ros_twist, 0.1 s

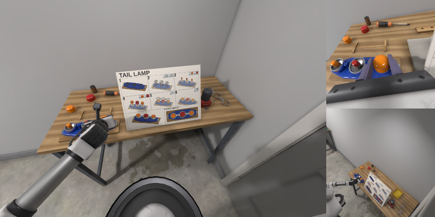R 675 221 78, 82 20 -53, 24 -97 -1, 40. Base. Camera 250 -13 538, 69 -11 -71, -16 -99 0

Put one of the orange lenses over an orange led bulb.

twist: {linear: {x: 0.000, y: 0.000, z: 0.000}, angular: {x: 0.00, y: 0.00, z: 0.00}}
gripper: {position: 0.055}
cmd_vel: {linear: {x: 0.000, y: 0.000}, angular: {z: 0.00}}
